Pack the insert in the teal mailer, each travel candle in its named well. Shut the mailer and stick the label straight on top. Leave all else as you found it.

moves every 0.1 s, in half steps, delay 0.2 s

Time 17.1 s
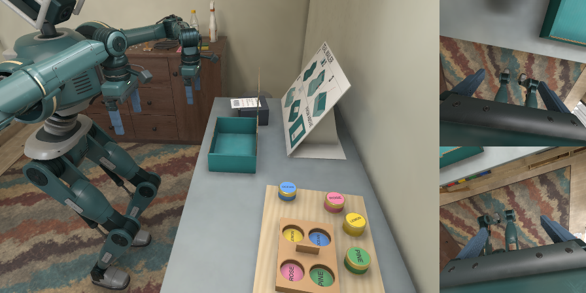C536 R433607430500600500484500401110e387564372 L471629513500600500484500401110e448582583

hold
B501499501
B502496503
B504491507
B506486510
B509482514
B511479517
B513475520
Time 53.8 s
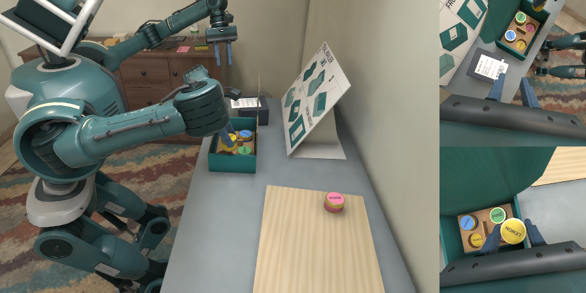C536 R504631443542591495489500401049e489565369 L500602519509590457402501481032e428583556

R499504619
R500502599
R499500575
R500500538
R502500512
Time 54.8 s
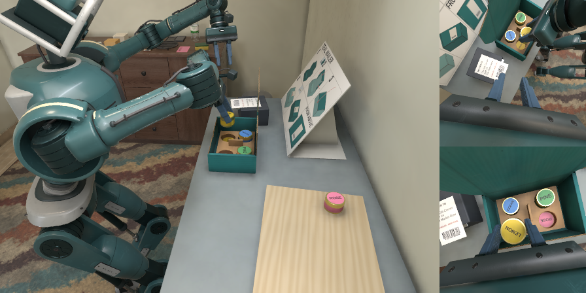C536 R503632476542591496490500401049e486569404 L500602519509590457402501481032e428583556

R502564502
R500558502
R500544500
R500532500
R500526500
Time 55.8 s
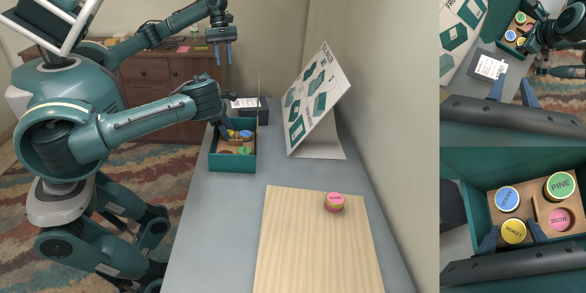C536 R503651476542591495490500401058e487579407 L500602519509590457402501481032e428583556

hold
R500468500
R499434494
R501412468500498500500
R499418435500496500503
R502446401500494500500
R502478377500492500500e515466373
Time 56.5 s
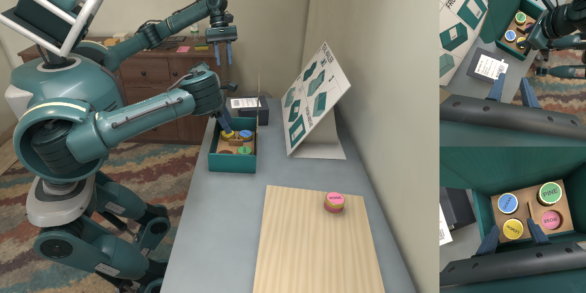C536 R503639474542591496490500400058e487572403 L500602519509590457402501481032e428583556

R502498363500490500500
R500500361500490502500
R500500363498490502500
R502502363498492502504
R502502363498492500500
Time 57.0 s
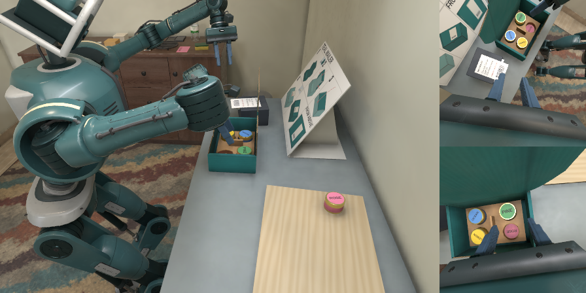C536 R504632443543590500498501400061e490565370 L500602519509590457402501481032e428583556

R506502363500492500503e439516354
R525502368500490500500e425522364
R550504380500492502500
R582508411498494502500
R611510443
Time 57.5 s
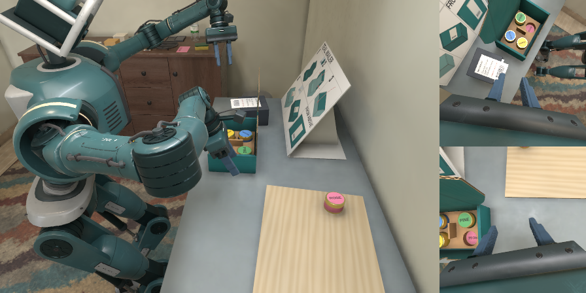C536 R506632408543590504507501400066e476568332 L500602519509590457402501481032e428583556

R630510470
R636510485500500500500
R636510494e543498553
R636510498
R636508498
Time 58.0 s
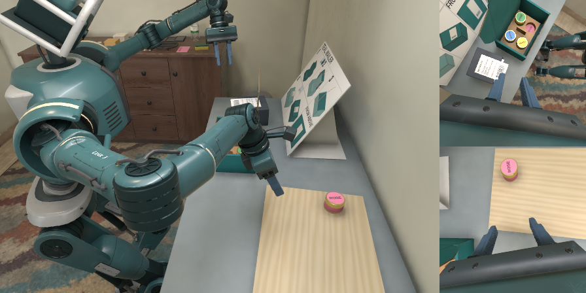C536 R531634394542591504509500400066e474574327 L500602519509590457402501481032e428583556

R630510499500500498500
R607508499
R579504501
R542502502
hold
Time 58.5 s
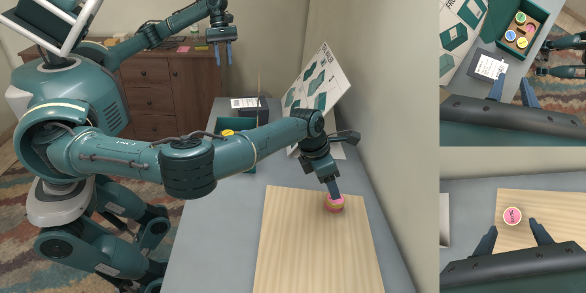C536 R568637392541591504510500400066e485577344 L500602519509590457402501481032e428583556

R501500504
hold
R502504502
R502520502
R502538502
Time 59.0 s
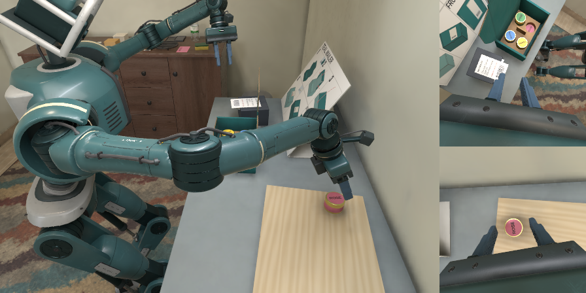C536 R573637392542591504510500400066e487578349 L500602519509590457402501481032e428583556

R500548502
R500546502
R500540500
R502534500
R500522500
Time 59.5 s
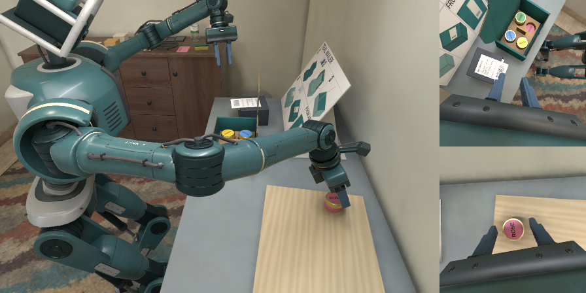C536 R573646392542591504510500400066e488582349 L500602519509590457402501481032e428583556

hold
hold
R500500500500500500494
hold
hold
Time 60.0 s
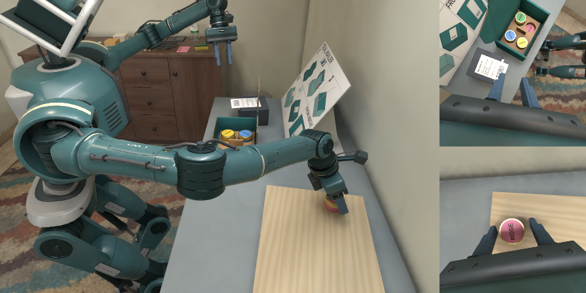C536 R573651392542591504510500400066e489584350 L500602519509590457402501481032e428583556

R500500502500500500494
hold
R500500500500500500494
hold
R500500500500500500494
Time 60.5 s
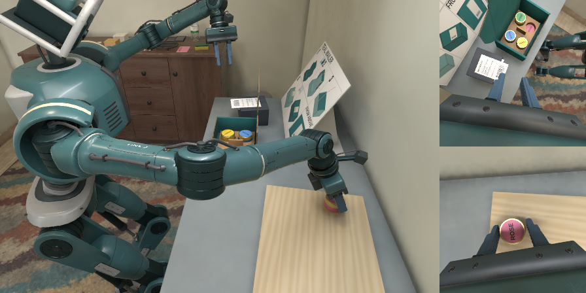C536 R573651393542591504509500400054e489584350 L500602519509590457402501481032e428583556

R500500500
R500500500500500500494
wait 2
R500470500
R494440499
R471418502500502500500
R441420502500504500500e474444456
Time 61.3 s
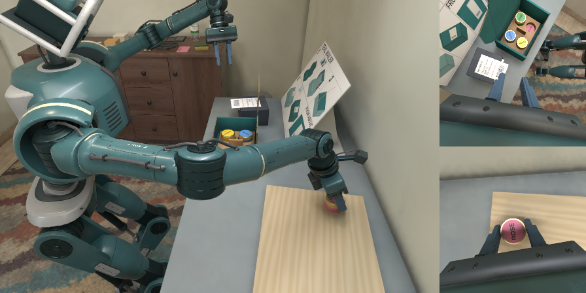C536 R573651392542591504510500400049e488584350 L500602519509590457402501481032e428583556

R411442503500508500500e464454440
R387472502500510502500e459468435
R374492502500510502500
R372494504500510502500
R372496504500512502500
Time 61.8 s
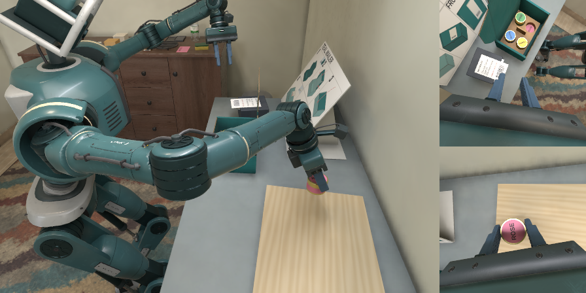C536 R556633393543590502505500400049e481573338 L500602519509590457402501481032e428583556

R374496506500512502500
R373496512500510502500
R377496523500510502500e489486492
R392498549500510500500e514474526
R412500578500508502500
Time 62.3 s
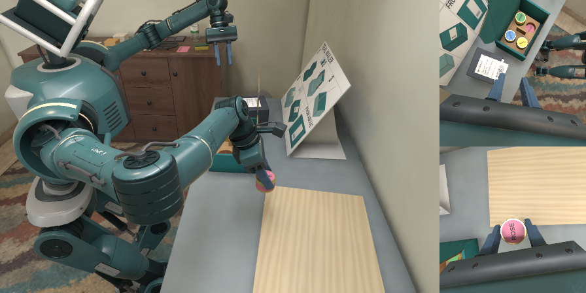C536 R526631394543590498496500400049e472571326 L500602519509590457402500481032e428583556

R440502604
R467504618500502502500
R483504627
R489504628
R492504624e528494629
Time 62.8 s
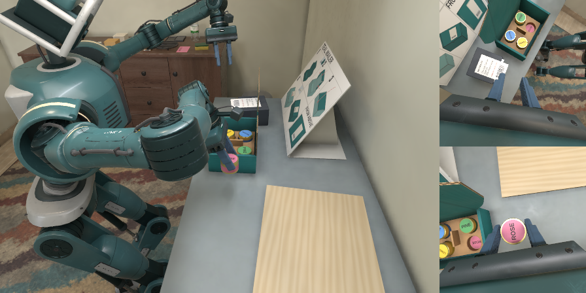C536 R503631416542591495490500401049e483564345 L500602519509590457402501481032e428583556

R493504616e515496619
R496502594
R496502570
R498502538
hold
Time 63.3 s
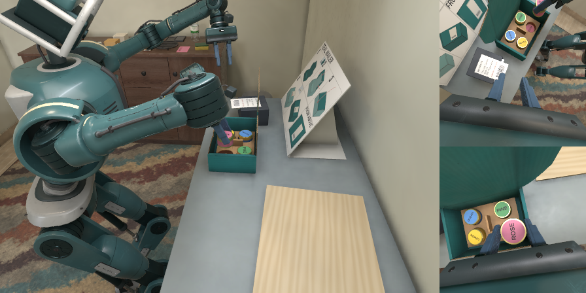C536 R501632446542591495489500401049e489563376 L500602519509590457402501481032e428583556

hold
hold
hold
R502526500
R502552500
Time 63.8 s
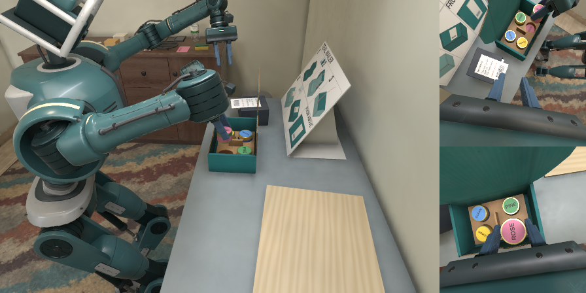C536 R501632451542591496490500401049e489564381 L500602519509590457402501481032e428583556

R500566500
R500560502
R500548500
R500534500
R500526500
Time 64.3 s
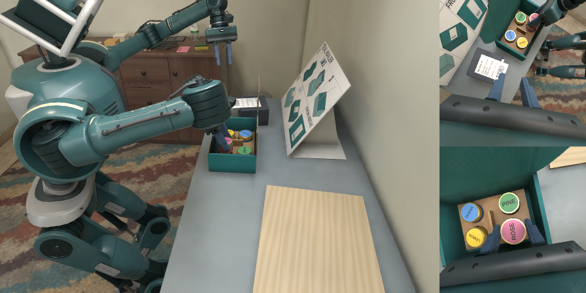C536 R501642451542591496490500401049e491570383 L500602519509590457402501481032e428583556

R500524500500500500510
R500514500500500500509
hold
hold
R500500500
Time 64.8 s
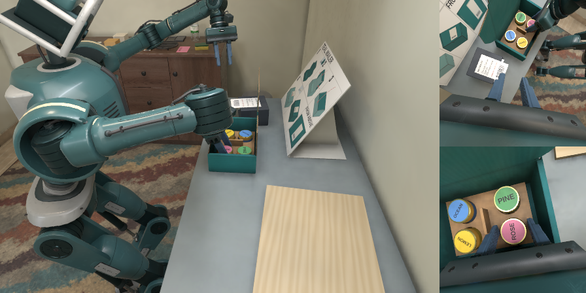C536 R501651451542591496490500401058e492574384 L500602519509590457402501481032e428583556

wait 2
R500468500 L505502477
R498434498 L511506451
R495404491510506512500 L517510428
R489394480523516526495 L518510418
R486404470535524537500 L517508424
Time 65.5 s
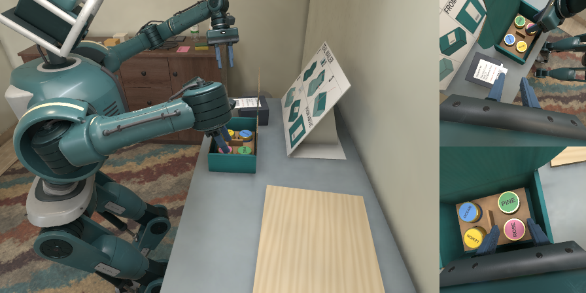C536 R500642451541591496489501401058e491570383 L502603513509590457402501481032e430583555

R481426463544530547494 L512506443
R479442461549532552500e482526374 L506504471
R479448461551532554497e474536377 L501502490
R479448461551532554500
R483446461551532554496
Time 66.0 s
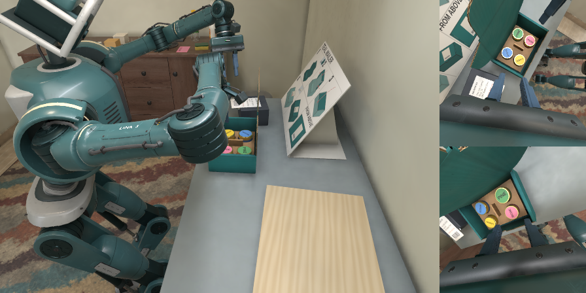C536 R496621442507597525461526412045e488569356 L505604498509590457402501481032e437584550

R485444461551532554500
R485444461549532554496
R487442462549532554500 L500500500
R490440460549532554497
R492440458549532552500
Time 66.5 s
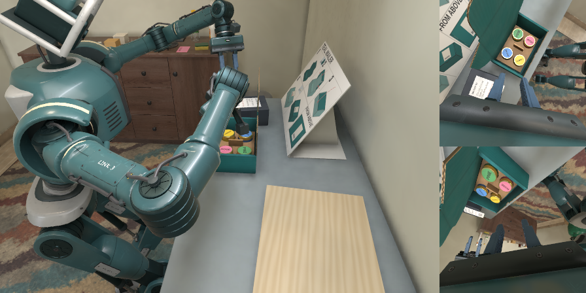C536 R492608433481575563427532440037e477581329 L505604498509590457402501481032e437584550

R494442461547530549500
R495452467539524540500
R498464475528518530500
R498480488516510516500
R501494496505502507497
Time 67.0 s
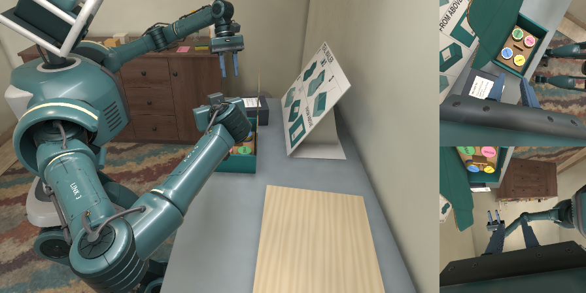C536 R490592422479529593404510475034e459589312 L505604498509590457402501481032e437584550

hold
R500500500500500500500
hold
hold
hold
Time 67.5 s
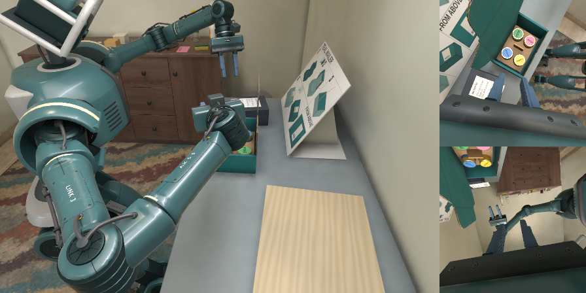C536 R490590421481524595403506479031e456590310 L505604498509590457402501481032e437584550

hold
B500502498
B499507493
B497514487
B496520481
B496525476
B496528472
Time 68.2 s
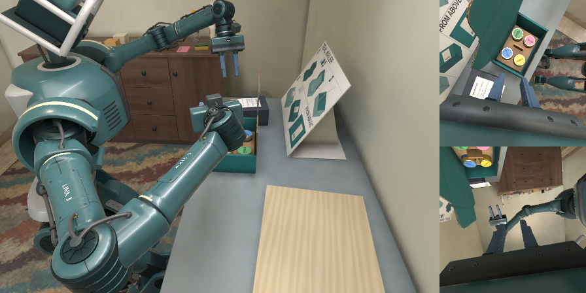C536 R489590422482524595402506480031e452590311 L505604499508590457401501483032e438584552

B495532469
B494535467
B494537465
B494537464
B494537463
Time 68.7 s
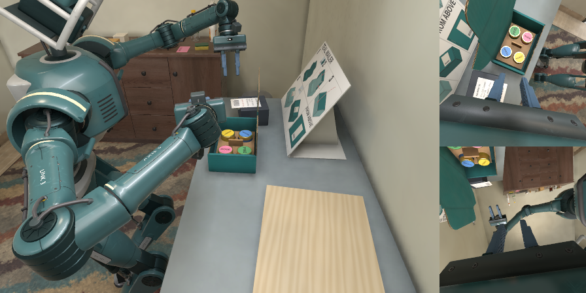C536 R482590426492524597401506491031e434590320 L506604501503590456400501493032e445584561

B494536464
B495534466
B495532469
B495528473
B496524477
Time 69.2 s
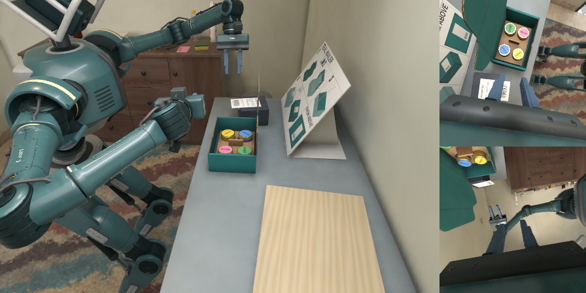C536 R474590433505524597400506504031e413590334 L508604504498590456400501507032e455584571

B497519482
B498514487
B498508492
hold
hold
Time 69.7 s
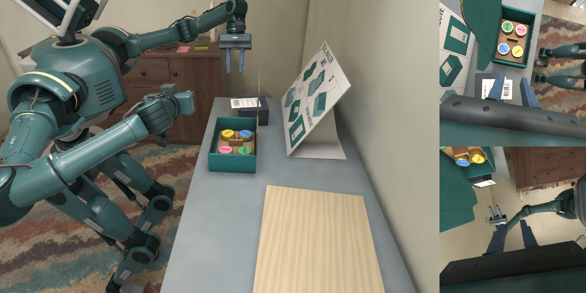C536 R470590437513524596401506512031e401590343 L509604506494590456401501514032e462584577

hold
hold
hold
R530502496 L526502497
R562502492 L555506491500498502500
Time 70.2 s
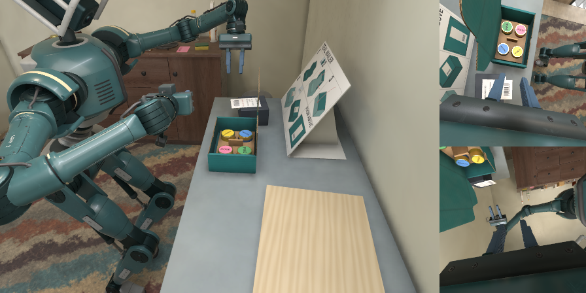C536 R470590437513524596401506512031e400590344 L509604505494590456401501515032e462584577

R595506488 L581510486
R613506486 L589512487500498502500
R623506484 L581510488500498502500
R625504484e593500549 L564508492
R623504484e593494557 L536504495502498500500
